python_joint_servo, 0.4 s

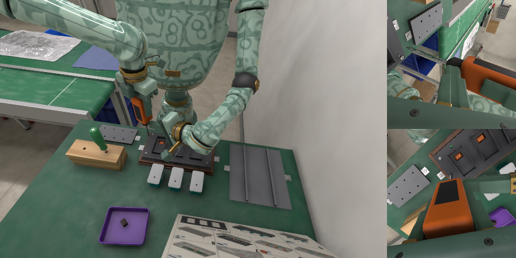R joints 103 23 -117 122 -117 78 -72, 327 -80 238, 0 -1 -100, 53 85 -1, 42. L joints 31 8 -38 76 126 -109 40, 345 -52 184, -50 -78 -37, -19 -32 93, 0. Torso joints 450. Base. Camera 736 70 636, -64 3 -76, -2 100 5
right.servo_j([1.791, 0.406, -2.049, 2.131, -2.039, 1.356, -1.257])
right.gripper.move(0.042)
left.servo_j([0.536, 0.137, -0.671, 1.332, 2.198, -1.901, 0.706])
left.gripper.move(0.000)
torso.move(0.450)
base.move(0.000, 0.000, 0.000)

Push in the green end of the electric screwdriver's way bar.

right.servo_j([1.791, 0.407, -2.047, 2.133, -2.044, 1.353, -1.252])
right.gripper.move(0.032)
left.servo_j([0.563, 0.170, -0.662, 1.294, 2.257, -1.938, 0.688])
left.gripper.move(0.015)
